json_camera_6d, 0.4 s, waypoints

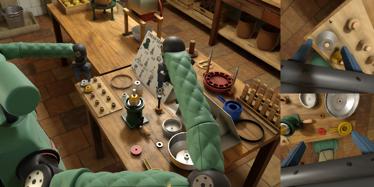R 119 -4 1114, 0 76 65, 55 54 -64, 110. L -363 -95 1740, 0 76 65, 93 23 -28, 69. Base. Camera 1112, 0 -76 -65
{"right": {"position": [0.119, -0.004, 1.114], "rotation": [0.836, -0.354, 0.419, 0.549, 0.541, -0.638], "gripper": 0.110}, "left": {"position": [-0.363, -0.095, 1.740], "rotation": [0.362, -0.602, 0.712, 0.932, 0.234, -0.276], "gripper": 0.069}, "base": [0.000, 0.000, 0.000]}

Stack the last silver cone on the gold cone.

{"right": {"position": [0.118, -0.004, 1.114], "rotation": [0.836, -0.355, 0.419, 0.549, 0.541, -0.637], "gripper": 0.110}, "left": {"position": [-0.364, -0.076, 1.758], "rotation": [0.362, -0.603, 0.711, 0.932, 0.233, -0.276], "gripper": 0.069}, "base": [0.000, 0.000, 0.000]}
